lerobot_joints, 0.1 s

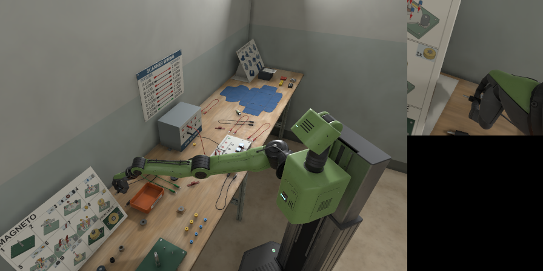R joints 67 26 27 -56 42, 741 -479 49, 24 16 -96, 55 -83 0, 0, tips 18 36 105, 19 56 107, 6 44 63, -10 42 56. Torso joints 603. Base. Camera 653 482 1059, -28 -74 -61, -93 37 -1
{"j1.pos": 66.8, "j2.pos": 25.5, "j3.pos": 26.9, "j4.pos": -56.4, "j5.pos": 41.9, "grip.pos": 0, "thumb_x.pos": 17.6, "thumb_y.pos": 35.5, "thumb_z.pos": 105.3, "index_x.pos": 19.4, "index_y.pos": 56.5, "index_z.pos": 107.3, "middle_x.pos": 6.2, "middle_y.pos": 44.5, "middle_z.pos": 63.0, "ring_x.pos": -10.1, "ring_y.pos": 42.5, "ring_z.pos": 56.0, "t1.pos": 602.6, "forward.pos": 0.0, "left.pos": 0.0, "turn_left.pos": 0.0}

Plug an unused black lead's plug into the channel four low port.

{"j1.pos": 66.7, "j2.pos": 25.5, "j3.pos": 26.0, "j4.pos": -55.4, "j5.pos": 41.9, "grip.pos": 0, "thumb_x.pos": 18.8, "thumb_y.pos": 42.0, "thumb_z.pos": 102.6, "index_x.pos": 20.3, "index_y.pos": 49.3, "index_z.pos": 103.5, "middle_x.pos": 6.2, "middle_y.pos": 44.5, "middle_z.pos": 62.9, "ring_x.pos": -10.0, "ring_y.pos": 42.5, "ring_z.pos": 55.9, "t1.pos": 627.0, "forward.pos": 0.0, "left.pos": 0.0, "turn_left.pos": 0.0}
